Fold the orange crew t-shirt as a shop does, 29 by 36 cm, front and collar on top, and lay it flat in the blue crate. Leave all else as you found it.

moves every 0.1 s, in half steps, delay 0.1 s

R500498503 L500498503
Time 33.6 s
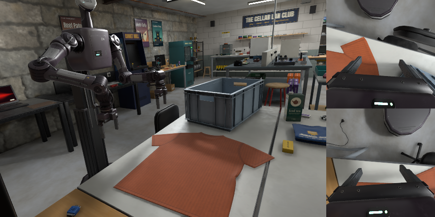C517 R416610502500600500539500592110e347514491 L489600585500600500539500592110e420551644

E510498
E535494
R497498503 E568488
E599483
E618480
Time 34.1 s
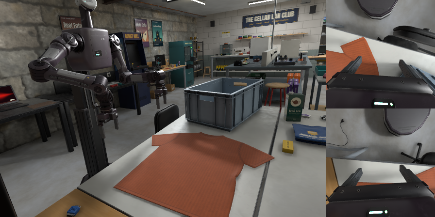C517 R416610502500600500539500592110e347515491 L489600585500600500539500592110e420551644

E620480
E605482
E574487
hold
hold
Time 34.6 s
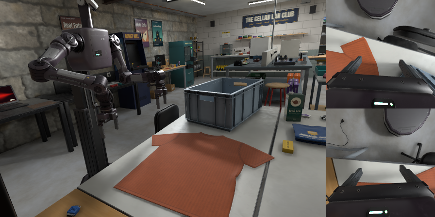C517 R416610502500600500539500592110e347514491 L489600585500600500539500592110e420551643

hold
hold
hold
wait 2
B501498499
B504491497
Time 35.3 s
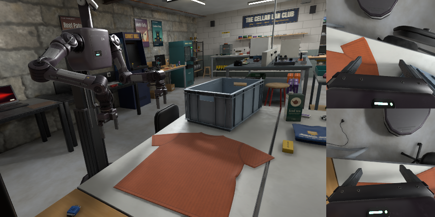C517 R416610502500600500539500592110e347514491 L489600585500600500539500592110e420551643

B508482495
L498500496 B513472492
B517464489
B520457487
B522451485
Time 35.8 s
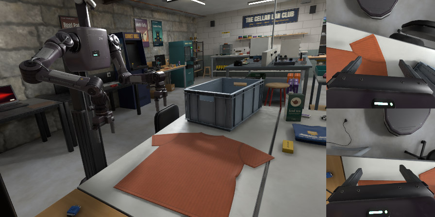C517 R413610485500600500542500591110e345515479 L489600566500600500542500591110e421551629

B523447484
B524446484
B524446484
B524446484
B523449484
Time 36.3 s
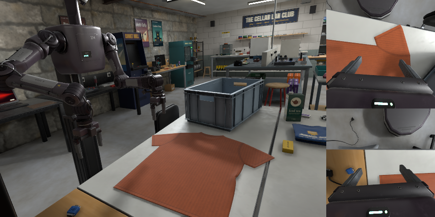C517 R404610450500600500547500588110e336514448 L485600526500600500547500588110e421551594

B521454486
B518460488
B515468490
B511476492
B507485495
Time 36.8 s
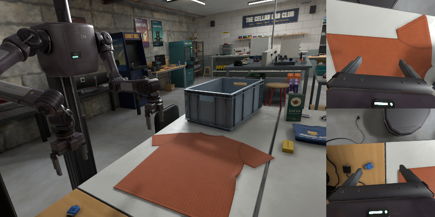C517 R397610423500600500552500586110e328514423 L481600495500600501552500586110e420551564

hold
hold
hold
L498498502
hold
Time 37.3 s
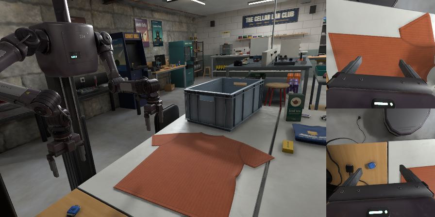C517 R396609421500600500552500585110e327515419 L481600493500600500552500585110e420551560

hold
hold
hold
hold
E498501
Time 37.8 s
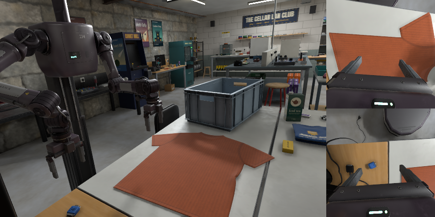C517 R396610420500600500552500585110e327514419 L480600491500600500552500585110e420551559

E481505
E453512
E425518
E412521
L499498502 E422518
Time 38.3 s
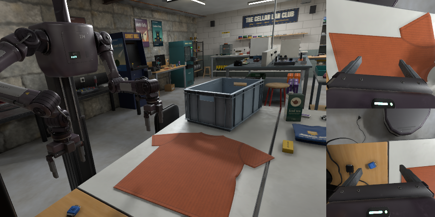C517 R396610420500600500552500585110e327514419 L481600492500600500552500585110e420551560

E450512
hold
hold
hold
hold
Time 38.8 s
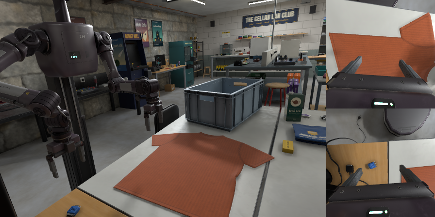C517 R396610420500600500552500585110e327514419 L480600492500600500552500585110e420551560

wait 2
R505500504500494500500 L503504512500504500500
R511502507500490500496 L505508523500510500496
R518504510500486500500 L507512531500514500500
R520506514500482500492 L509514534500516500492
R522506512500480500500 L508518540500518500500
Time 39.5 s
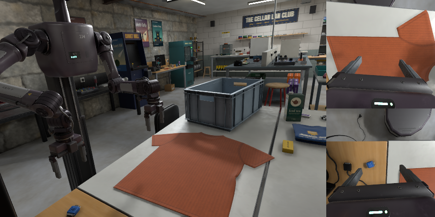C517 R398611421500600500546500589110e329516419 L482602495500600500557500582109e419552561

R523508511499478498489 L507520542500522500497
R526508512499476498500 L507522545500524500500
R527510514500474500495 L508520547499524498495
R530512514498472501500 L507524550500526500500
R530512514498472501496 L506526552500528500496
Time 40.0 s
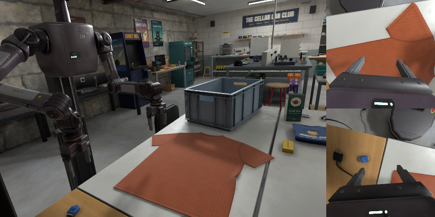C517 R405613424500600501525499597094e335520420 L484607506500600500573500568094e416554567

R531514516500470500500 L505526553498528501500
R533514515499468498495 L505524553500528500495
R532514513499468498500 L504526552500530500500
R532516513500468500495 L502528553500532500495e501502521
R531518516500466500500 L499528552500532500500e504502521
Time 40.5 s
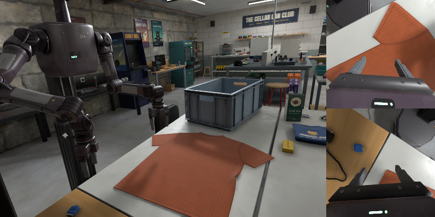C517 R414618427500600500496500600085e344524422 L486615520500600500589500545085e413555573

R533516515499466498494 L498526550500532500495
R531516512499466498500 L497526549500532500500
R528518511500466500495 L496526547500532500495
R529520513500468500500 L493526546500534500500
R527520514500468500495 L490526546500532500496
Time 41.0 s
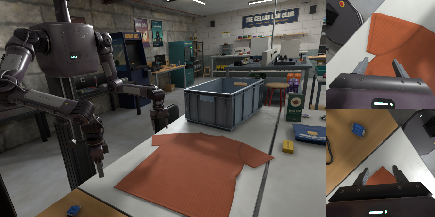C517 R423623430500600500464500593069e354526425 L485623534500600500599500515070e412556580

R526520512500468500500 L489526544500532500500
R525520510499468498495 L487524543500532500495
R524518509499470498500 L486522539500530500500
R521518508500472500496 L485520537500528500497
R520520509500474500500 L486518534500526500500
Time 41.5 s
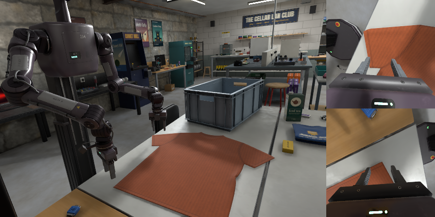C517 R431629433500600500437500578059e363527429 L482630545500600500599500484061e411556589

R520518506499474498496 L484518531500526500496
R516516507500476500500 L484518528498524501500
R516514507500478500497 L484516528500522500500
R513514506499480498500 L486512523500520500500
R510512505499482498500 L485510518500518500496
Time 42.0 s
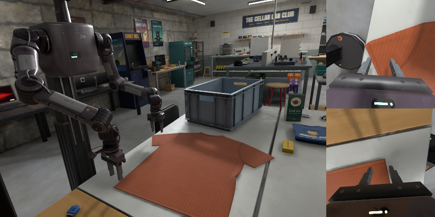C517 R436635435500600500420500560048e371528433 L479635554500600500592500461054e411554598

R508510505500486500500 L487510517500514500500
R507508503500488500500 L489508513500512500500
hold
R500500500500498500497
R497498499500500500497 L497498499
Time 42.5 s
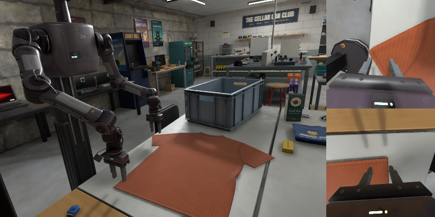C517 R439638436500600500413500550048e375528435 L476638558500600500587500450050e411553603

hold
R498498501
R498498501500500500497
hold
hold
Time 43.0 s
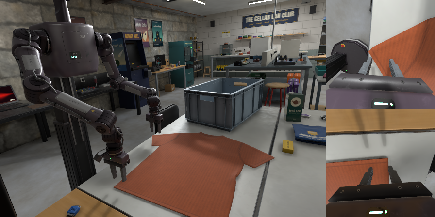C517 R439638436500600500413500550045e375528436 L476638558500600500587500450050e411553603

hold
hold
R496498500
L497498502
R497498502
L498498501
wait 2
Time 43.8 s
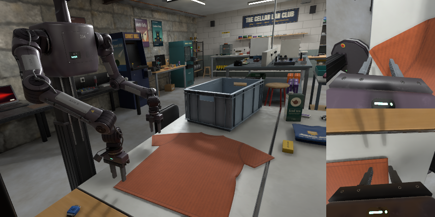C517 R438637436500600500413500550045e375528435 L476638558500600500587500450050e411553603

R498504501 L497506499
R498512501 L497512499
R497520502 L498518501
R497524499 L498524501
R497526499 L500526500
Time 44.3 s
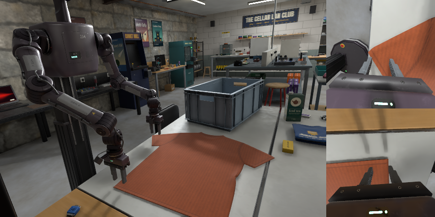C517 R438641436500600500413500550045e376529437 L476641558500600500587501450050e412553603

R498524501 L498526501
R497520502 L498520501
R497516502 L498514501
L498508501499500498500
hold
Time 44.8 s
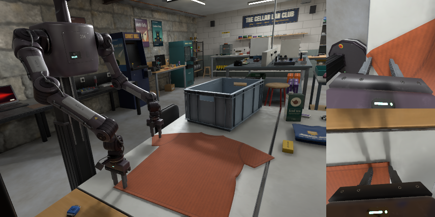C517 R438647436500600500413500550045e379531442 L476647558500600500587500450050e414552604

R497498499
hold
R500498500500500500493 L498500501500500500490
L498500501500500500490
L498500501500500500490
hold
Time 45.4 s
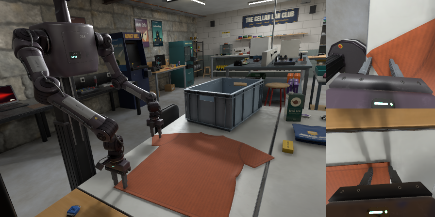C517 R439647436500600500413500550041e379531442 L476647558500600500587500450050e414552604

R496498500
L496500500500500500503
hold
hold
R498500501500500500493 L498500501500500500490
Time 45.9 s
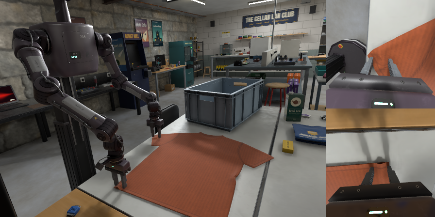C517 R438647436500600500413500550038e379531442 L476647558500600500587500450043e414552604

L498500501500500500490
L498500501500500500490
R496498500500500500504
hold
hold
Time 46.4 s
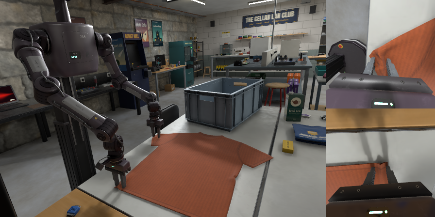C517 R438647436500600500413500550031e379531442 L476647558500600500587500450033e414552604

R498498501500500500494 L498500501500500500494
hold
R498498501500500500493
hold
hold
hold
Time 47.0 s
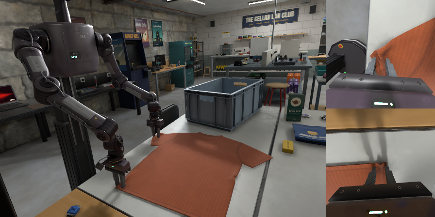C517 R438647436500600500413500550025e379531442 L476647558500600500587500450027e414552604

R498500501499500498493 L497500499500500500492
hold
R496498500
hold
hold
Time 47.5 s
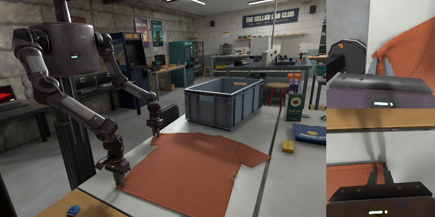C517 R438647436500600500413501550018e379531442 L476647558500600500587500450019e414552604

R498498501500500500493 L498500501500500500493
hold
hold
hold
R498500501500500500497 L498500501500500500495
R498500501500500500497
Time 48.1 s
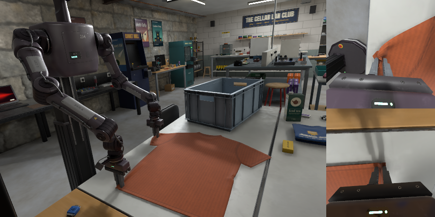C517 R438647436500600500413500550007e379531441 L476647558500600500587500450006e414552604

R498498501 L498500501500500500503
R498498501500500500495 L498500501500500500495
hold
hold
hold
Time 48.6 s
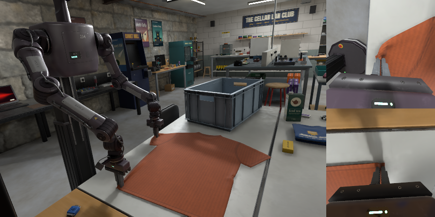C517 R438647436500600500413500550004e379531442 L476647558500600500587500450003e414552604

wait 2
R497496502 L497498502
R493494504 L495494503
R490492504 L492490502
R490490504 L492488502
R489490505 L491488505
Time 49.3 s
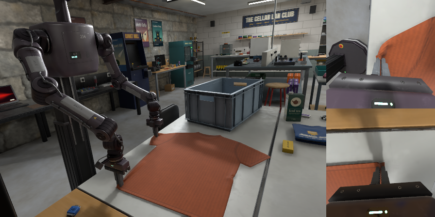C517 R438646436500600500413500550004e377531440 L475646558500600500587500450003e413552604

R486490508 L490488506
R482492509 L488490507
R480494510500502500500 L486492508500502500500
R478496511 L483494510
R476496515 L480494513
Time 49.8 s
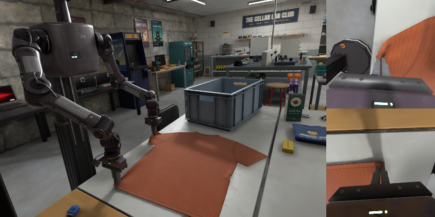C517 R434644438500600499414501550004e372531437 L473643560500600500586500450003e410552606

R473496514501502502500 L478494514500502500500
R471498518 L474494516e478496511
R467498518500502500500 L473496517500502500500e475496513
R463498520e474498485 L471496518
R460498522502502499500 L469496522500502500500
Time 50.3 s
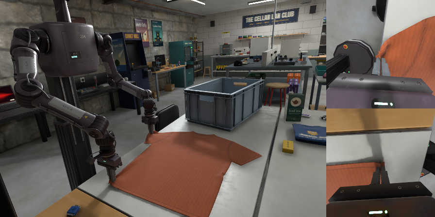C517 R427644443500600500414500552004e365532434 L467642564500600500586500449003e405550611

R460498522 L466496521500502500500
R458498523501502502500 L464496522500502500500
R457498526 L465498524500502500500
R457498526500502500500 L465498524500502500500
R456500524 L464498522
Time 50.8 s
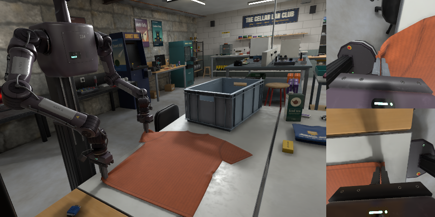C517 R416643449500600500415500553004e356532430 L458641569500600500585500447003e398547618

R458500523 L464498522500502500500
R460500522500502500500 L466498521
R463498520 L470498521
R465498519 L473500517
R470500516 L474500516500502500500
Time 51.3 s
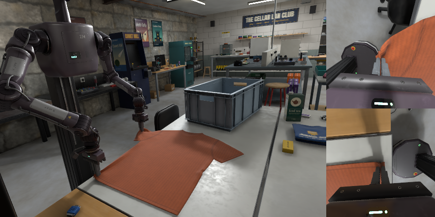C517 R405643455500600500416500554004e348531428 L449641575500600500584500446003e393542624

R476500515 L480498513
R486498508 L488500507
hold
R500500500
hold
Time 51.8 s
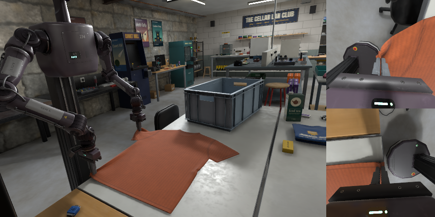C517 R400643458500600500416500554004e345531428 L445641578500600500584500445003e391540627

L498498501
hold
hold
hold
hold
Re484514512
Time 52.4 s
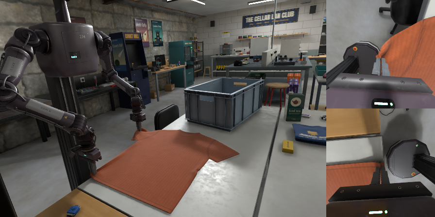C517 R401643458500600500416500554004e345531428 L445641578500600500584500445003e391540627

Re469526526
Re465530531
Re466528533
Re467528534
Re469528538
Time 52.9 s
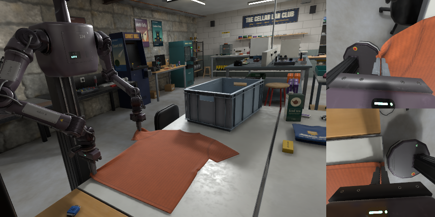C517 R401643458500600500416500554004e337537434 L445641578500600500584500445003e391540627

Re471528541
Re472526543
Re474526546
Re475524548
Re479524550
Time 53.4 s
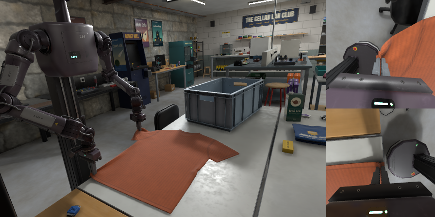C517 R401643458500600500416500554004e329544446 L445641578500600500584500445003e391540627

Re480522552
R500498500e482520555
Re485518556
Re489516554
Re490514553
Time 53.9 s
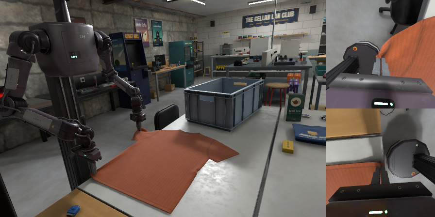C517 R401643458500600500416500554004e324550460 L445641578500600500584500445003e391540627

Re492512552
Re494508551
Re494506548
Re498506546
Re499506545
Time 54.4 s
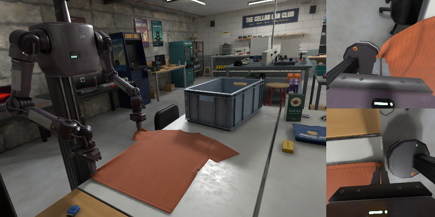C517 R401643458500600500416500554004e322553475 L445641578500600500584500445003e391540627

Re502504541
Re502502538
R497500499e506500536
Re508500535
Re509500534
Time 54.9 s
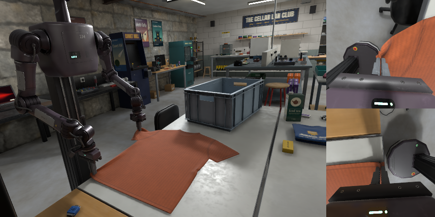C517 R401643458500600500416500554004e323554487 L445641578500600500584500445003e391540627

Re510500527 L498496501
R499496498 L500488500
R500494500 L499482498
R499492498 L501478497e488502496
R499490498 L502474496
